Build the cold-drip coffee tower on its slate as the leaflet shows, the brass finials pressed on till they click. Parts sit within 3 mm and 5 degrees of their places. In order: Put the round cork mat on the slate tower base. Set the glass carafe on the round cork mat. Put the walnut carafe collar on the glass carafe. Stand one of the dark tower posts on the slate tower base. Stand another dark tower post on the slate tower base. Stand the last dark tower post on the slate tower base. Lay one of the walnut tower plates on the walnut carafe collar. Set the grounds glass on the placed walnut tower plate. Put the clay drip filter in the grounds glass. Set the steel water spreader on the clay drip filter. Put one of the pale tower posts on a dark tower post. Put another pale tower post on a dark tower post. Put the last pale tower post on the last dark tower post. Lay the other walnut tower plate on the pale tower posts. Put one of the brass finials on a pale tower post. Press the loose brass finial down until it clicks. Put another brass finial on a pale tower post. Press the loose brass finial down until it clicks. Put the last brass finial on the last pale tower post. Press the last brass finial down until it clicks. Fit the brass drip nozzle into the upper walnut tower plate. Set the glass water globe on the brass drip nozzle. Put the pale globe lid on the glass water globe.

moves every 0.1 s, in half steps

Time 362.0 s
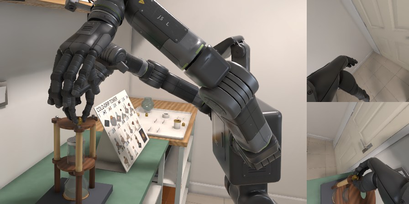C513 R448567479497600498420496440009t514534624i524560626m506557625r490543556l478542551e504542563 L466529396500600500544500590096t515512623i521394624m504394625r487393622l472396602e542526415

R503506503
R503506503
R503506503
R503506503
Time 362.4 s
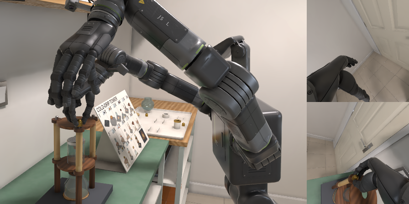C513 R449569479497600498420496440009t514534624i524560626m506557625r490543556l478542551e503542564 L466529396500600500544500590096t515512623i521394624m504394625r487393622l472396602e542526415

R503506503
R502506501
R502504501
hold
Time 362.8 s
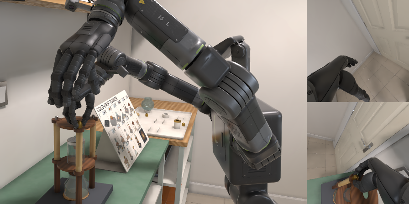C513 R449570479497600498420496440009t514534624i524559626m506557625r490543556l478542551e503543564 L466529396500600500544500590096t515512623i521394624m504394625r487393622l472396602e542526415

R503500503t503514496i497486495m500498499
Rt503516495i497485494m500497499
Rt504518494i497484494m500496499
Rt504517495i497486495
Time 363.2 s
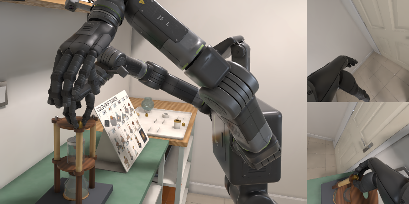C513 R449570479497600498420496440009t514534624i525559626m506556625r490543556l478542551e503543564 L466529396500600500544500590096t515512623i521394624m504394625r487393622l472396602e542526415

Rt502508498i498494498m500499499
R503498503t500499500i500501500m500501500
Rt500499500i500501500m500502500
Rt500498500i500501500m500502500
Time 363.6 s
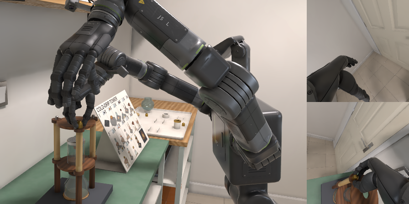C513 R449570479497600498420496440012t514532625i525561626m506558625r490543556l478542551e503543564 L466529396500600500544500590096t515512623i521394624m504394625r487393622l472396602e542526415

Rt500498500i499502500m500503500
Rt500496500i500504500m500504500
Rt501495500i500505499m500507500r500500503l500499504
Rt501497499r500499504l500499503
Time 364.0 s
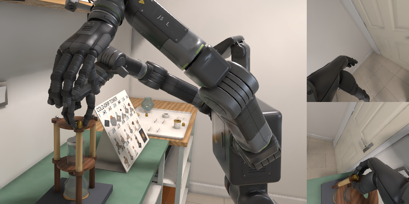C513 R449570479497600498420496440022t514528625i524565625m506564625r490542558l478541553e503543565 L466529396500600500544500590096t515512623i521394624m504394625r487393622l472396602e542526415

R501496503t501499500r500498507l501498506
Rr500499504l500499503
Ri499500500r500501503l500500503
Rr500500502l500500502
Rr500500502
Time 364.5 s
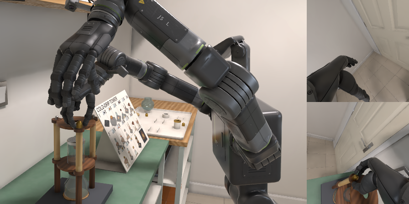C513 R448570479497600498420496440024t515527625i523567625m506566625r490541564l478540558e503543564 L466529396500600500544500590096t515512623i521394624m504394625r487393622l472396602e542526415

hold
Rr500499501l501500501
R504496501r500499501
R504488501r500499501
R504478501t500504500i500499500m500498500
R502472501t500506500i500496500m500496500
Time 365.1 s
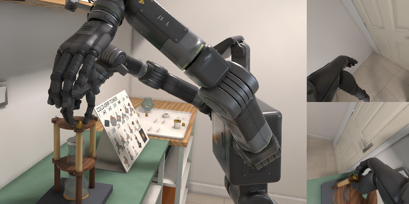C513 R449568479497600498420496440023t515528625i523566625m506565625r490540566l479540559e503542564 L466529396500600500544500590096t515512623i521394624m504394625r487393622l472396602e542526415

R503474499m500496500
R502482501t500505500i500496500m500495500
Rt500505500i500496500m500495500
Rt500505500i500496500m500495500
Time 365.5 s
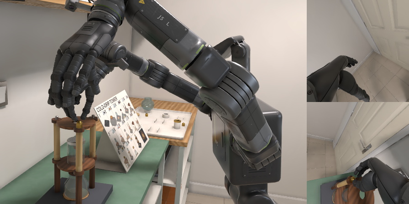C513 R449564479497600498420496440010t515535625i523561625m506559625r490540566l479540559e504541562 L466529396500600500544500590096t515512623i521394624m504394625r487393622l472396602e542526415

Rt500505500i500496500m500495500
Rt500505500i500496500m500495500
Rt500505500i500496500m500495500
Ri500496500m500496500
